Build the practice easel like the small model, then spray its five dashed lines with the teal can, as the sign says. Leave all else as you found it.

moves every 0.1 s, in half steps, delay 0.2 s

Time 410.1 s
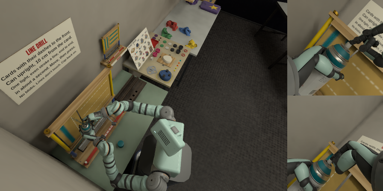C557 R436734343434570474435429474000t517537568i515541605m505537563e498775402 L433752349473500596596497527052t505494605i515420606m503438606e485811276

R499634496 L506602501e554550465
R498634497i500496499 L507604503e553544468
R498634497i500496499 L507604503e551540472
R496636498i501495498 L505606504e550536477
R496636498i501494498 L502608503e550530484
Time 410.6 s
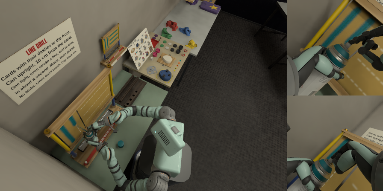C557 R436767343433570474435428474000t517537568i513546606m505537563e508801406 L433784349473499596596496527053t507494605i515419606m503438605e502828267

R497634500i501492498 L505606504e541522486
R499634498i501490497 L505606504e539518492
R499602498 L506592501e533516501
R497544500 L506564498e524510503
R498504501502500499500i501492497 L504534495e513504501
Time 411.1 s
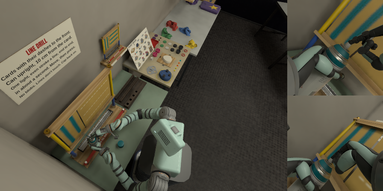C557 R436799344434570474435429474000t517537568i514545606m505537563e524820407 L433817349474499596596496526053t507494605i515419606m503438605e516836262

R500488500i501492497 L500506497
R505466507i500499500 L503476505
R511432516i499503501 L511446516
R515422521 L515434521e476492512
R514434520 L512438521e476490512
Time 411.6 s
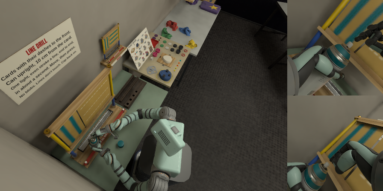C557 R436797345434571474434429474000t517537568i515536603m505537563e525821408 L434820349473500596596497527053t507494605i517419606m504438605e520838263

R509456513 L509458513e482492510
R505480504 L505478504
Lt506474498i499516502
hold
hold
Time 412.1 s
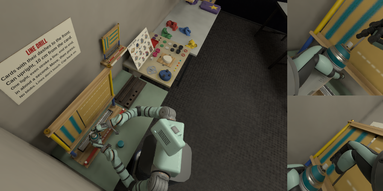C557 R438786348434571474434429474000t517537568i515538604m505537563e521815411 L436810353473501596596497527053t508494605i517419606m504438605e516836265

hold
hold
R500496497 L500496497
hold
hold
hold
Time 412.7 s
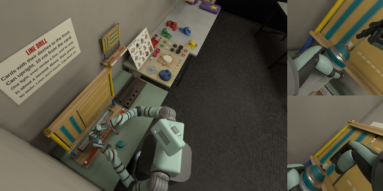C557 R438786348434571474434429474000t517537568i515538604m505537563e521815411 L436810352473501596596497527052t509493605i517419606m504438605e516836265

R504498499
Lt503475498
R502496499 L502496499
R499496496 L499496496 B499499500
R498496494 L498496494 B499497500
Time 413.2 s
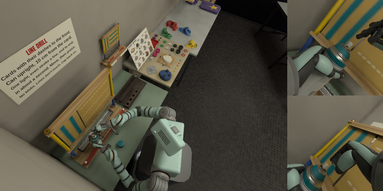C557 R438786348434571474434429474000t517537568i515538604m505537563e521815411 L436810352473500596596497527052t508493605i517419606m504438605e516836265

R498496494 L498496494 B498496500
R497496495 L497496495 B497496500
R494496492 L494494492 B496495500
R494496487 L492494489 B496493500
R494496487 L491496487 B496493500
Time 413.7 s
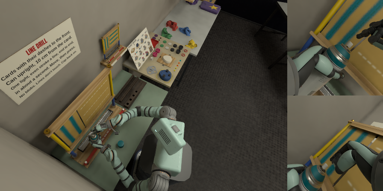C557 R437786348434571474434429474000t517537568i515538604m505537563e521814411 L436810352473500596596497527052t508493605i517419606m504438605e516836265

R490498490 L489496488 B495492500
R487498485 L488496486 B494491500
R489496484 L489496484 B494490500
R489494484 L489494484 B494490500
R486496483 L486494483 B493489500
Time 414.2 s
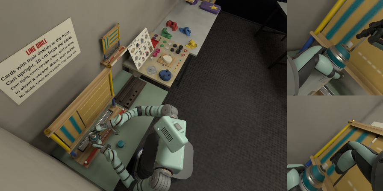C557 R437786348434571474434429474000t517537568i515538604m505537563e522813411 L436810352473500596596497527052t508493605i517419606m504438605e517835265

R483498480 L482496481 B493489500
R483496480 L483496480 B493488500
R483496480 L482496478 B492487500
R483496480 L482494478 B492487500
R483494480 L483494480 B492487500
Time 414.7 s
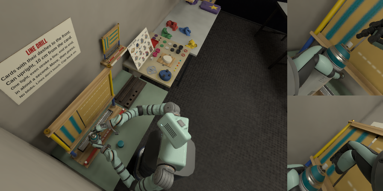C557 R437786348434571474434429474000t517537568i515538604m505537563e523811411 L436810352473500596596497527052t508493605i517419606m504438605e519832266

R481496477 L480496478 B491486500
R480498478 L478496476 B491486500
R482496478e484482484 L482494478 B491486500
R482496478 L480496478 B491486500
R480496478 L480496478 B491486500
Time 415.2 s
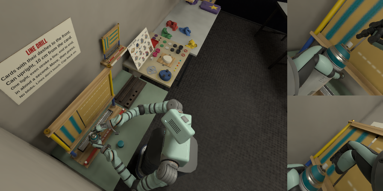C557 R438786348434571474434429474000t517537568i515538604m505537563e526808412 L436810352473500596596497527052t508493605i517419606m504438605e521829267

R481496477 L480494478t505475499i498516502 B491486500
R482496478 L481494477 B492485500
R482494478 L482494478 B492486500
R481496479 L481496479 B491486500
R482496478 L481496479 B491487500
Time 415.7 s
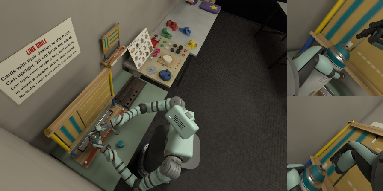C557 R438786348434571474434429474000t517537568i515538604m505537563e528804413 L436810352473500596596497527053t508494605i515419606m504438605e524825269

R485496481 L483494480 B492487500
R485496481 L483494480 B493487500
R485496481 L482496481t503474498i500516502 B493488500
R484496484 L483496483 B493489500
R486496483 L487494485 B493489500
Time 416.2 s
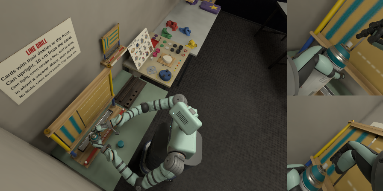C557 R438786348434571474434429474000t517537568i515538604m505537563e532800413 L436810352473500596596497527053t508494605i515419606m504438605e527820271

R489494484 L489494484 B493490500
R491494487 L490494485 B494491500
R492496489 L489494488 B495491500
R490498490 L490496490 B495492500
R490498492 L491496491 B496493500
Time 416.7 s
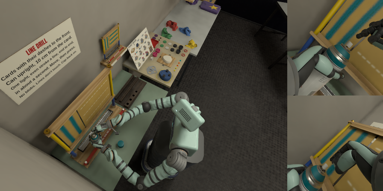C557 R438786348434571474435429474000t517537568i515538604m505537563e534795412 L436810352473500596596497527052t508493605i515420606m504438605e529816272

R494494492 L493494490 B497494500
R497494492 L494494492 B497495500
R497496495 L497496495 B497496500
R500496497 L500494497 B498497500
R502496499 L502494499 B499498500
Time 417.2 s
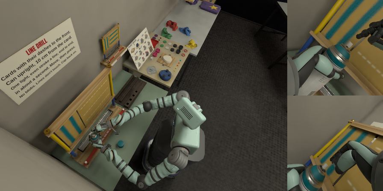C557 R438786348434571474434429474000t517537568i515538604m505537563e537792412 L436810352473500596596497527052t508493605i515420606m504438605e530813274

L500494500
hold
hold
hold
hold
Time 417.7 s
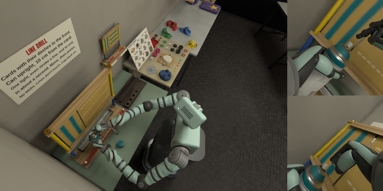C557 R438786348434571474434429474000t517537568i515538604m505537563e537791412 L436810353473500596596497527052t508493605i515420606m504438605e530812275

hold
R504494502 L504492502
R504494502e494504499 Lt503475499i500515502e493504497
R506494501e491512501 L503492500e491512494
R504494502e487518502 Le487518492
Re484520501 Le486520490
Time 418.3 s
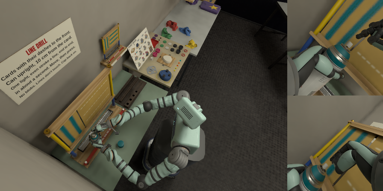C557 R438786348434571474434429474000t517537568i515538604m505537563e536792412 L436810352473500596596497527052t507493605i515419606m504438605e530813274

Re482524503 Le485526489
Re480526502 L504490502e482526488
Re478526500 Le480526489
Re480526499 Le480526489
Re480526499 Le480526489
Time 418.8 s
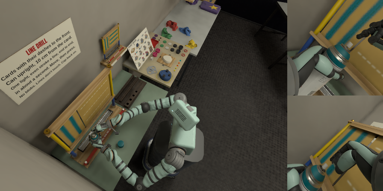C557 R438786348434571474434429474000t517537568i515538604m505537563e532799413 L436810352473501596596497527053t507494605i516419606m504438605e527820271

R506494501e480524499 L504494502e481524491
Re483522497 Le483520493
R504496502e486516498 L504494502e485516493
Re489512498 L504496502e488512496
R504498502 Le492506499
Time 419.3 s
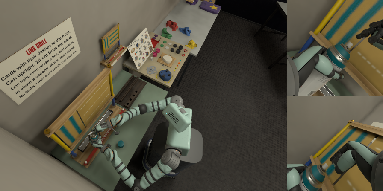C557 R438786348434571474434429474000t517537568i515538604m505537563e527806413 L436810352473501596596497527053t507494605i516419606m504438605e523828268

hold
R506496501
hold
hold
hold
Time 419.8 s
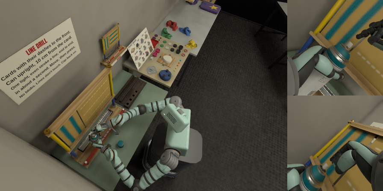C557 R438785348434571474435429474000t517537568i515538604m505537563e526808413 L436810352473500596596497527053t507494605i516419606m504438605e521830268

R502516503e500504510 L503496500502500503500t505474499
R506530508e498510526 L507494507505500504500
R521522534e499512554 L521494534504500502500
R538508564e502512584 L536494565
R550512585e514528593 L547488592
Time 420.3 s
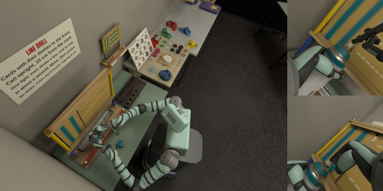C557 R439790349434570474435429474000t517537568i515538604m505537563e526810415 L437810354473498596596498527053t507494605i516419606m504438605e522832269

R554524594499500498500e527546591 L553486604
R554520599e533542589 L556486607
R554514599i500500501 L558486604t508474499i502516503
R554512599i500499500 L559480602e505524591
R553512600 L559480602e507516590
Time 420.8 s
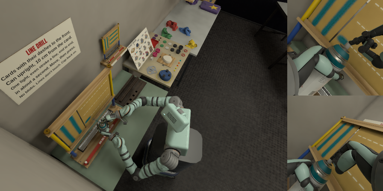C557 R452792374433570474435428475000t517537568i514542605m505537563e531818440 L449810379473496596596498527053t505494605i514419606m503438605e523845289

R552512598i501496499 L561484604e511512592
R552514598i501494498 L560486607e517508593
R550512599i501493498 L561486604e520502591
R550512599i501492498 L561486604e523496589
R550512597i502490497 L561486604e516488582
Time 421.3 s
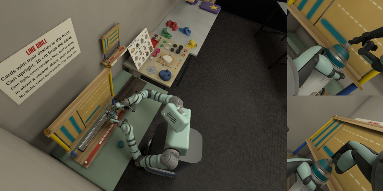C557 R467792401433569473435428475000t517537568i513548607m505537563e545822464 L464809406473496596596497527056t507494605i514413605m503438605e528851314

R550508597i502489497 L561486601e496474564
R549488598 L562492596e481464550
R547466592i502489496 L559496588e477458543
R538472568i502489496 L545498564e479464532
R525480543i501495498 L528494539e479468522
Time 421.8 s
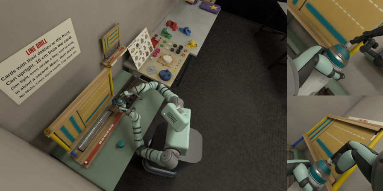C557 R482790429434570474435429474000t517537568i515541605m505537563e568818486 L479809434473495596596497527056t508494605i516414605m504438605e531847334

R512458521i499502501 L511468519e462456512
R506424508 L505432507e444436507
R506408501i499504501 L503412500i499520503e450432513
R506410501i500502501 L504408499e464438518
R507428503 L506426501e477454516
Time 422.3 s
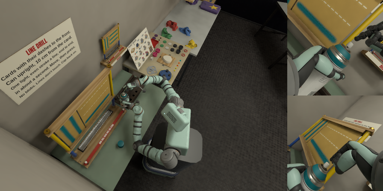C557 R486777438434571474434429474000t517537568i515538604m505537563e578806493 L484800442473497596596498527056t508495605i517414605m504439605e522835341

R506452501 L506450501i499515502e489470512
R503474498i499501500 L502474499
L500488497
hold
hold
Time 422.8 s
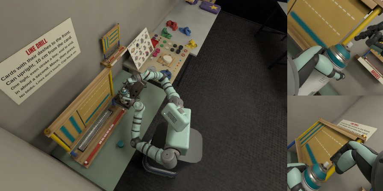C557 R487764439434571474434429474000t517537568i515539604m505537563e575795494 L485786443473497596596498527053t509495605i516419606m504439605e517825344

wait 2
R502496496i500501501 L504496495
R501496494
hold
Ri500502501
hold
Ri500501500 Lt504473499i500512502
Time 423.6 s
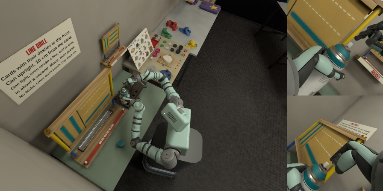C557 R487764438434571474434429474000t517537568i515540605m505537563e574795494 L485786443473497596596498527053t509495605i516419606m504439605e517825344

R504494495 L504490495
R504488495 L504484492497500500500
R504494495 L504482495
R504510495i499500500 L502488496
R493514480 L492492479
R477506450i500501501 L477494450e480510461
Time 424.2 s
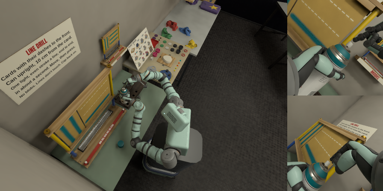C557 R487763438434571474434429474000t517537568i515538604m505537563e574794494 L485784442473498596596498527054t508495605i516418606m504438605e517824344

R461508420i500501500 L462492424e469510439
R452518400 L450486411e470506429
R450520393 L446482406e472502422
R450514393i500498500 L451484405i501518503e488518430
R448510395i501495499 L454484403e504534443
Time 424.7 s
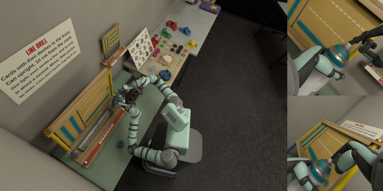C557 R478767421434570474434429474000t517537568i514545606m505537563e560796487 L475784425473498596596498527054t507494605i515417606m503438605e512827332

R445510394i501492498 L451482402
R444510393 L451482402
R443512391i502490497 L450484401e489490410
R443512391i502489497 L452484400e490484405
R444512393i502488497 L452484400e492478405
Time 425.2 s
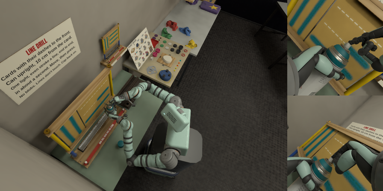C557 R464767394434570474435429475000t517537568i513549607m505537563e538795467 L460784398474497596596497526057t507495605i515412605m503438605e511833312

R445514394i502488496 L451486402e498472406
R445512394i502487496 L452484404e503466410
R447498396i502487496 L453486401e509464411
R446476399i502486495 L452492397e513462410
R456468416 L458496412e513462425
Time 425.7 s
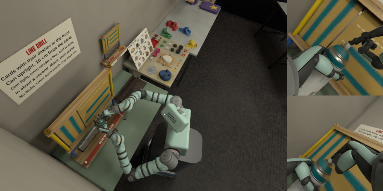C557 R448766366434570474434429474000t517537568i514544606m505537563e525791441 L446784371474497596596497526057t506495605i515413605m504438605e511829287

R473480441 L470496440e510468452
R488470469i501497499 L484476470e499468474
R496438491i500501500 L495446489e485456489
R500414497i500502501 L500422497e478444496
R504406495 L502408496e477438502
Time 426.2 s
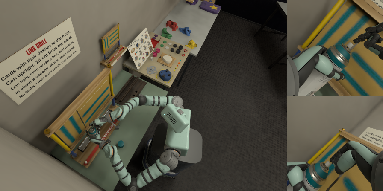C557 R439759348435571474434430474000t517537568i515535603m505537563e523780420 L437781353474498596596498526057t508495605i517414605m504438605e514820270

R505418494i499502501 L504416495e481446504
R505440497501500502500 L503438498e486460505
R504464502i499502501 L500464500
R503484505 L502482503
Ri500502501
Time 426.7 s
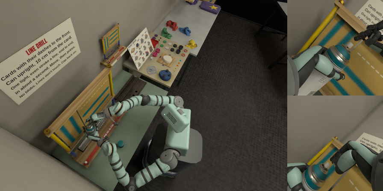C557 R438739347434571474434430473000t517537568i515538604m505537563e527764410 L436762351473498596596498527057t508495605i517414605m504438605e509806270

hold
Lt504472498i499520503
hold
hold
R507496507 L503496505
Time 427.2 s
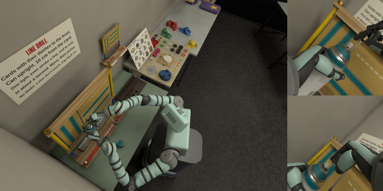C557 R438738347434571474434429474000t517537568i515540605m505537563e527762410 L436761352473498596596498527057t507496605i517414605m504439605e509805270

L505496507
R506498505
hold
hold
R505506504 L502490503504500502500
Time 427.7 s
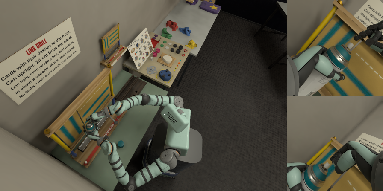C557 R438738348434571474434429474000t517537568i515540605m505537563e527763411 L436761352473498596596498527056t507496604i517415605m504440605e509805270

R507516510 L504488509507500503500
R520512535497498500500 L517492535504500502500
R538504564 L536494565
R551512587500500500500 L548490593t506472499i498518503
R556522597 L553486607
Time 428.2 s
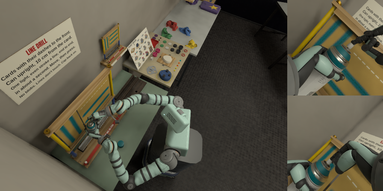C557 R441741352434570473435429474000t517537568i515541605m505537563e525766416 L438760357473494596596499527056t506496604i517415605m504440605e507807273

R557518599i500497499 L558486608
R556512597i500495499 L559484602e481502584
R553510597i500495498 L560482600t508472499i502520503e485498586
R553510597i501491497 L561484601e496512606
R552510598i502488497 L561486604e507524622
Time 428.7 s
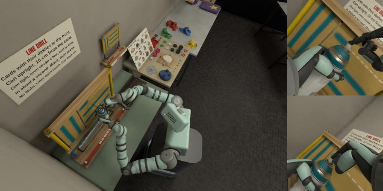C557 R456743379433569473436428474000t517537568i513548607m505537563e526777443 L452760384473493596596498527056t505496604i514415605m504440605e502812294

R550510599i502487496 L561486604e517518618
R552512598i503484495 L559488602e524508610
R553512597i502485495 L561486601e524494598
R552512595i503484495 L561486601e522482587
R549508595 L559488598e523476579
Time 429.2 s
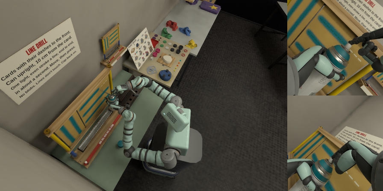C557 R471743407433569473436428474000t517537568i513548607m505537563e538782467 L467759412473493596596498526056t506496604i515415605m504440605e505818325

R548486596i503483494 L558492594e526476572
R547464592 L557496585e526476562
R538470568i501488495 L544500562e515474539
R527482542i501495498 L528500539e501472516
R511476516i500501501 L512504514e497482502
